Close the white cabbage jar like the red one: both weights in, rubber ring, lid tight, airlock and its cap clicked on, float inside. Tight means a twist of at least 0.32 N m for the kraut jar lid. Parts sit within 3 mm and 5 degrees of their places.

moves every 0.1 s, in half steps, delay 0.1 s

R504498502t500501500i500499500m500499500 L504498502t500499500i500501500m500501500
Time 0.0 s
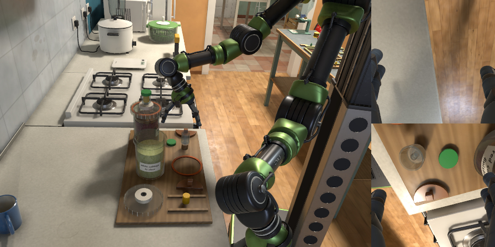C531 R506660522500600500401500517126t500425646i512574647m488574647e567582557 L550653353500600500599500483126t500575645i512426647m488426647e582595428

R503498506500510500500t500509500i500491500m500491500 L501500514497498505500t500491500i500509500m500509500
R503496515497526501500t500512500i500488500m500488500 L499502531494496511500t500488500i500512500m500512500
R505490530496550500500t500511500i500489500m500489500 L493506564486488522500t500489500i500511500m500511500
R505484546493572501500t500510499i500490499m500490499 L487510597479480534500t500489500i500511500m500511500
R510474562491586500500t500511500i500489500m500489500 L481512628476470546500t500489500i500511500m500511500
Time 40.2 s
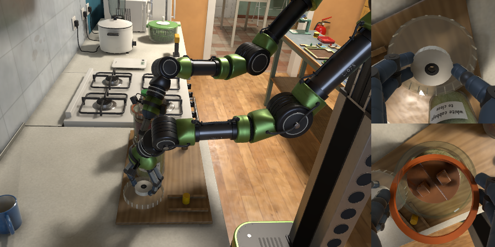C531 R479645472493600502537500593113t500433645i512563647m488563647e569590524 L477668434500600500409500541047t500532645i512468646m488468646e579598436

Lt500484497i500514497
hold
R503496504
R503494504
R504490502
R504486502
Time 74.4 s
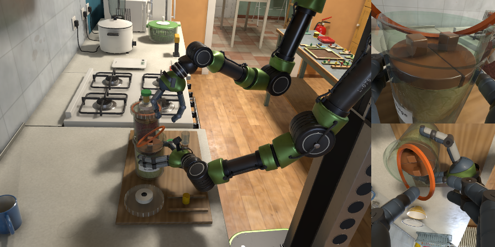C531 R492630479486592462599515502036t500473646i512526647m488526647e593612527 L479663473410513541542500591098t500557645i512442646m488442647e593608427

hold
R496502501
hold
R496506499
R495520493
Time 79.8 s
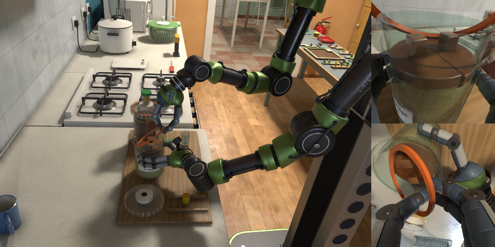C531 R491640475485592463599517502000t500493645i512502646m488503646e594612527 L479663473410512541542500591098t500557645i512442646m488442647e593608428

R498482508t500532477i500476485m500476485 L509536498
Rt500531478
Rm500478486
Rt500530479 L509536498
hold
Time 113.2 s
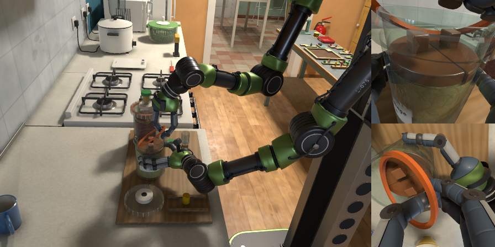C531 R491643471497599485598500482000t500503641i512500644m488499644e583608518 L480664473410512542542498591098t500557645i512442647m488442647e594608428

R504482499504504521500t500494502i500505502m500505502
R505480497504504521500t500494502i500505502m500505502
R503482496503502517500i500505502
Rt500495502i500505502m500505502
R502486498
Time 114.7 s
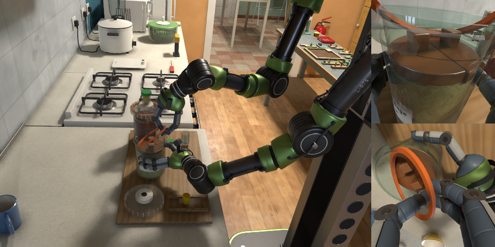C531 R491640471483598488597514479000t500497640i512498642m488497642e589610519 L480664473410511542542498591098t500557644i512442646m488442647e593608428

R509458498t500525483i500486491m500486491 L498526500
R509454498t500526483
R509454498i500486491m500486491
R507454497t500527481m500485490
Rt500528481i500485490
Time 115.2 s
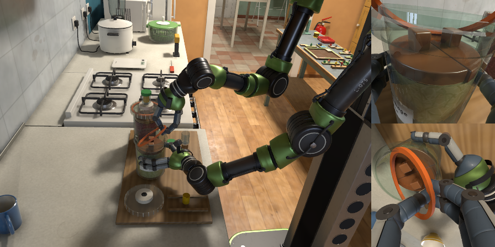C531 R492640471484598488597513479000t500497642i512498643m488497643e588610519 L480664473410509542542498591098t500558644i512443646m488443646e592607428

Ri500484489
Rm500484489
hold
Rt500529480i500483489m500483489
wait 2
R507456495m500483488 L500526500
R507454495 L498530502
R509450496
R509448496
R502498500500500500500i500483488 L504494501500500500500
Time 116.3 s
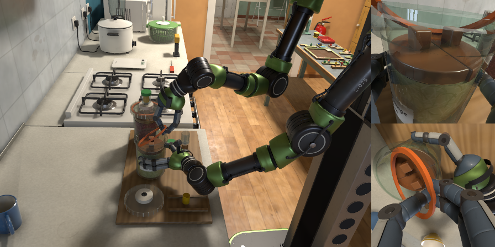C531 R492639472484598488597513479000t500497644i512498644m488497644e588610519 L480665473410509542542498591098t500558644i512443646m488443646e591607428

R504498501
hold
Ri500483490m500482488
R506490501
Rt500514492i500491495m500490494
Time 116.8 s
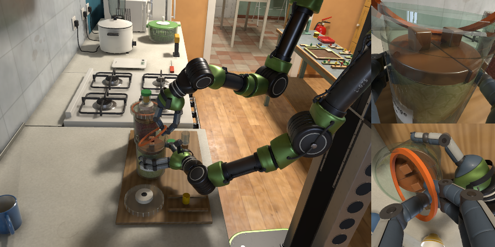C531 R492640472485598488597512479000t500501642i512497642m488497643e588610519 L480664473410509542542498591098t500558644i512443646m488443647e593608428

Rt500497502i500503502m500504502 L500498500
Rt500487503i500514503m500514502
Rt500479503i500520503m500520502
Rt500478502i500521503m500520501
Rt500482502i500522504m500516501
Ri500512501
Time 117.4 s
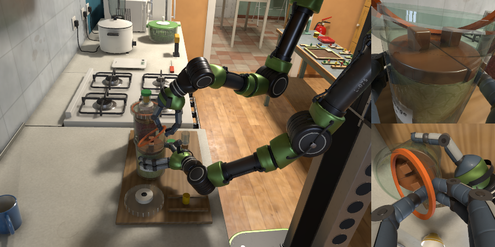C531 R492639472484598488597513479012t500484645i512511645m488514646e588610519 L480665473410509542542498591098t500558644i512443646m488442647e592607428

hold
Rt500499500
hold
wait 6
R504490501
R505478503
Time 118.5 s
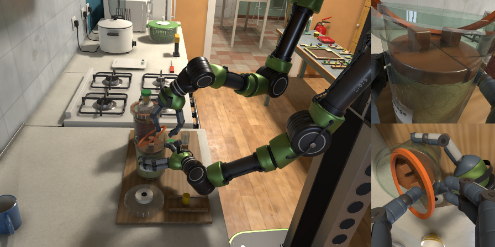C531 R492639472484598488597513479029t500476645i512523646m488523646e588610519 L480665473410509542542497591098t500558644i512443646m488442647e592607428

R509460506
R511446506
R513442509
R511444506
R509458506
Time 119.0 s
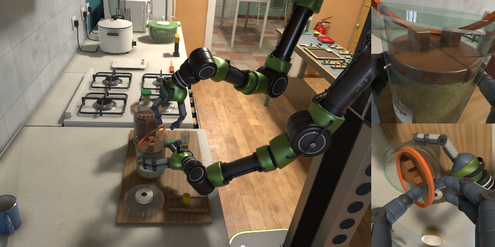C531 R493631473484598488597513479029t500476645i512523646m488523646e588609519 L480665473410509542542497591098t500558644i512443646m488442647e592607428

R507474504
hold
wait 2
R502498500
hold
R500496502494508499500t500491500i500509500m500509500
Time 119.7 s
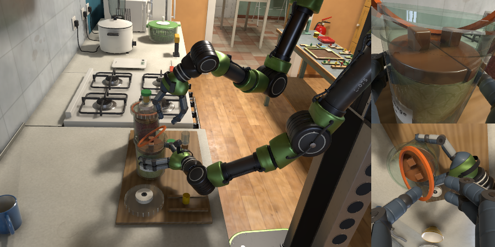C531 R494627473484598488597513479029t500476645i512523646m488523646e587609518 L480665473410509542542497591098t500558644i512443646m488442647e592607428

R498490502484520497500t500482500i500517500m500518500
R493484503471538494500t500476500i500524500m500525500
R489476502457556489500t500473500i500527500m500527500
R485470503449570488500t500473500i500528500m500528500
R485466503444578485500t500474500i500528500m500527500
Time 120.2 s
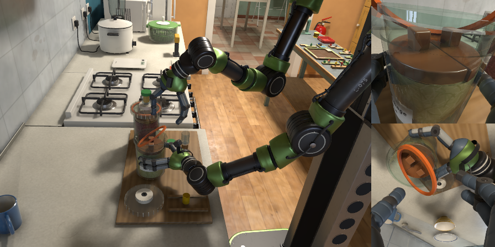C531 R492625473484596476591504458085t500448646i512550647m488550647e586609518 L480665473410509542542497591098t500558644i512443646m488442647e592607428

R484466501444582485500t500484500m500516500
R485466501442582484500t500490499m500510499
R485468501444582485500
R485468501442582482500
R484468501442582482500t500499500
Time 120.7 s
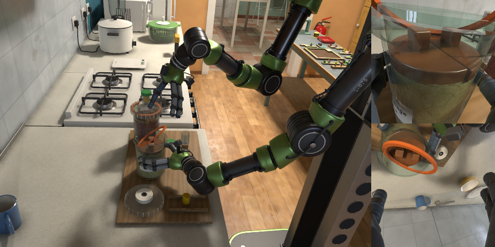C531 R489618472473583452555472421126t500426645i512574647m488574646e582608519 L480665473410509542542497591098t500558644i512443646m488442647e592607428

R484470499442582482500
R486472499443582480500
R486474497443582478500
R486474499443582478500
R486478499444582476500
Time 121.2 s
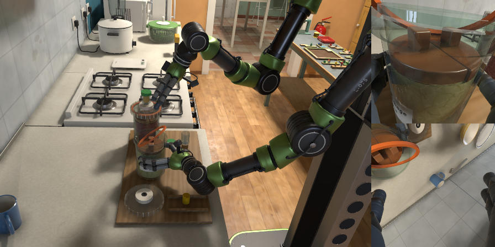C531 R485612472453567443503436423126t500425645i512574647m488574646e580607520 L480665473410509542542497591098t500558644i512443646m488442647e592607428

R488482500444582474500
R488486498444580472500
R488490498447580471500
R490496498448580467500
R490500498448580463500
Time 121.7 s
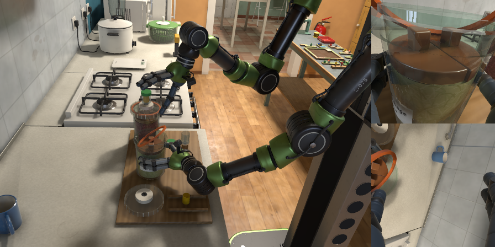C531 R481609471433557451456418464126t500425645i512574647m488574646e580607521 L480665473410509542542497591098t500558644i512443646m488442647e592607428

R490506500451580459500
R490510500456580456500
R490514500461580451500
R490516500466580448500
R492518500470580445500
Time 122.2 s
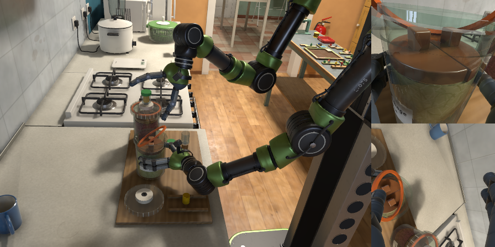C531 R479611471429565472430432521126t500425645i512574647m488574646e576606520 L480665473410509542542497591098t500558644i512443646m488442647e592607428

R491520502475580442500
R491522502477580440500
R491522502480580439500
R491524502482580439500
R491524504484580438500
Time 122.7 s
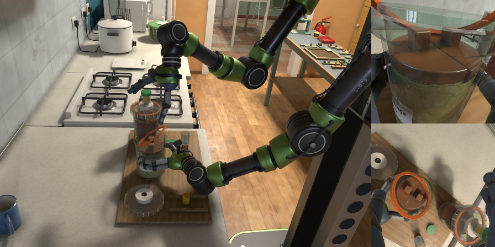C531 R476616472450586493435468568126t500425645i512574647m488574646e567601516 L480665473410509542542497591098t500558644i512443646m488442647e592607428

R489524504486578438500
R489526506488578436500
R489526506490578437500
R491528506491578435500
R490528508491578435500
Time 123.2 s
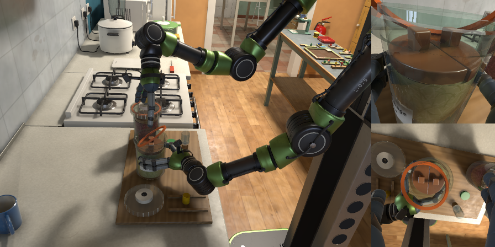C531 R475622473490600502473496596126t500425645i512574647m488574646e555592515 L480665473410509542542497591098t500558644i512443646m488442647e592607428

R490528508491578435500
R490528508491576435500
R492526509492570441500
R494522507494558450500
R497514505495540464500
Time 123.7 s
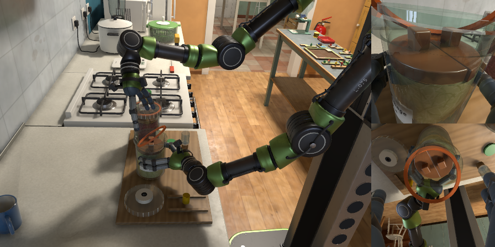C531 R473628474533594490524502597126t500425645i512574647m488574646e544583517 L480665473410509542542497591098t500558644i512443646m488442647e592607428

hold
hold
hold
hold
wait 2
R504498501
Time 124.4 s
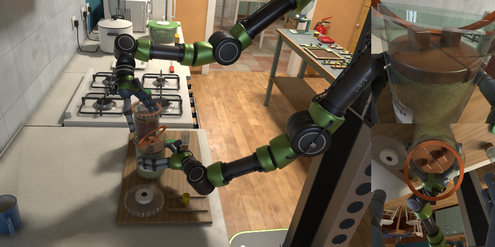C531 R473629474542589483536500593126t500425645i512574647m488574646e541580519 L480665473410509542542497591098t500558644i512443646m488442647e592607428

R506498501
hold
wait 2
R509512498
R515526495500502500500
R524544493
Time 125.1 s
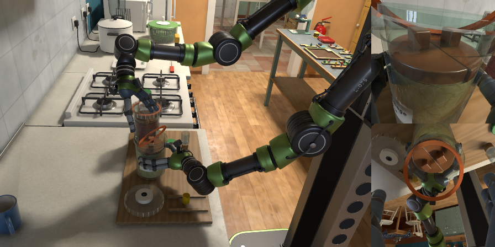C531 R473630475542589483536500593126t500425645i512574647m488574646e541580519 L480665473410509542542497591098t500558644i512443646m488442647e592607428

R528552491
R530554492
R528552491
R524542493
R520534494
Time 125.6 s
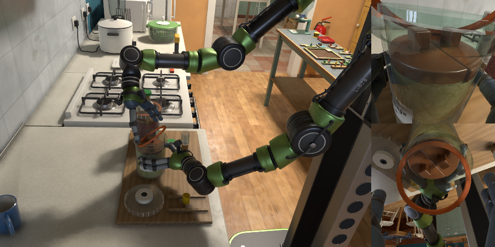C531 R477639473542589483537500593126t500425645i512574647m488574646e545585518 L480665473410509542542497591098t500558644i512443646m488442647e592607428

hold
hold
hold
hold
hold
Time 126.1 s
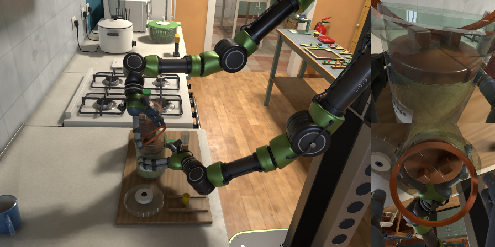C531 R480644472542589483537500593126t500425645i512574647m488574646e547586518 L480665473410509542542497591098t500558644i512443646m488442647e592607428

Rt500509500i500492500m500491500
Rt500512500i500488500m500487500
Rt500512500i500489499m500488500
Rt500511500m500493500
Rt500504501i500499501m500497501
Rt500509503i500494503m500492503
Rt500513504i500489504m500488503
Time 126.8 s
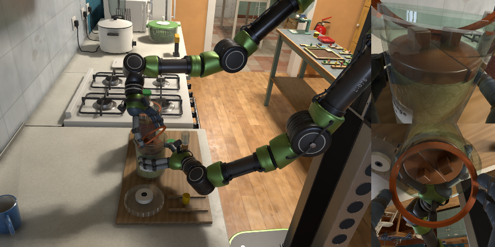C531 R480644472542589483537500593114t500435645i512566646m488565646e547586518 L480665473410509542542497591098t500558644i512443646m488442647e592607428

hold
R504498501t500515502i500488502m500486502
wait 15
Rt500526502i500480502m500479502
Rt500540500i500469502m500468501
Rt500543499i500467502m500466501
Ri500466502m500465501
Rm500464501
hold
hold
hold
hold
hold
hold
hold
hold
hold
hold
hold
hold
hold
Lt500478501i500517501m500517501
Lt500501500i500500501m500500501
Lt500501500i500499500m500499500
Lt500502500i500498500m500498500
Lt500503500i500497500m500497500
Lt500508500i500492500m500492500
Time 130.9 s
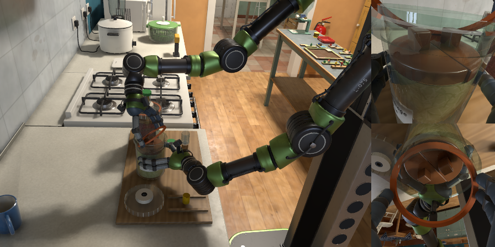C531 R479644472542589484537500593110t500437646i512564647m488564647e547586518 L480665473410509542542498591103t500561644i512441647m488440647e592607428

Lt500513501i500489500m500489500
Lt500509501i500493500m500493500
Lt500503501i500497500
hold
hold
hold
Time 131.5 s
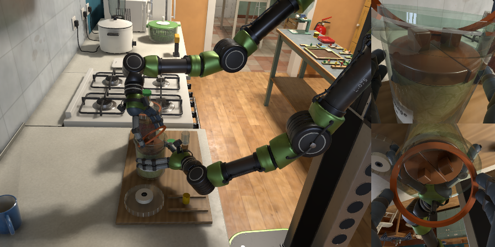C531 R479644472542589484537500593110t500437646i512564647m488564647e547586518 L480665473410509542542498591125t500572645i512430647m488429647e592607428

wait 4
L513496497
L531494488
L551490478
L571486470
L581478465
L585468462
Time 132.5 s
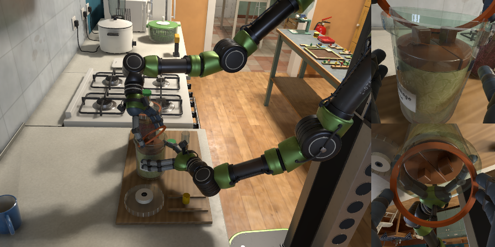C531 R479644472542589484537500593110t500437646i512564647m488564647e547586518 L486664471410509542542498591125t500572645i512430647m488429647e601611426

L579460465
L567458471
L549466479
L531478490
hold
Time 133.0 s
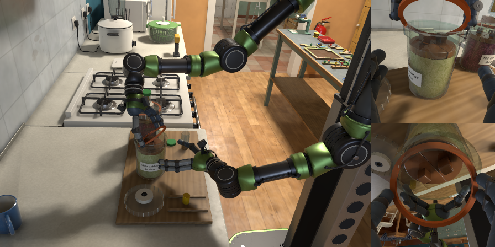C531 R480644472542589484537500593110t500437646i512564647m488564647e547586518 L500657464410510542542498591125t500572645i512430647m488429647e621614425

L506496499
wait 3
Rt500532501i500474502m500473502
Rt500511502i500491502m500491502
Rt500499500i500501500m500501500
Rt500498500i500502500m500502500
Rt500497500i500503500m500503500
Rt500497500i500504500m500504500
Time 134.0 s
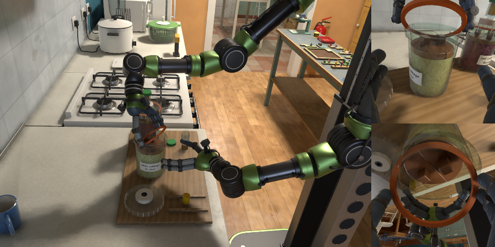C531 R480644472542589483537500593115t500434645i512566647m488566646e547586518 L501656463410509542542498591125t500572645i512430647m488429647e623614425

Rt500493500i500506500m500505500 L502498500
Ri500503500
hold
Rt500499500
hold
hold
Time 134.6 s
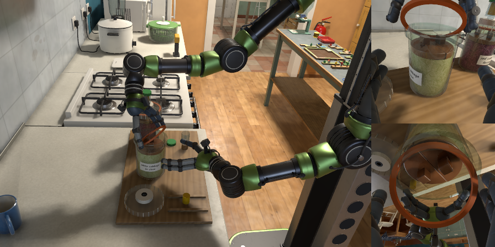C531 R480644472542589483537500593126t500426645i512572647m488572646e547586518 L501656463410509542542498591125t500572645i512430647m488429647e623614425

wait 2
R502496500
R495486503
R489470506
R480452510
R475440511
R475440511
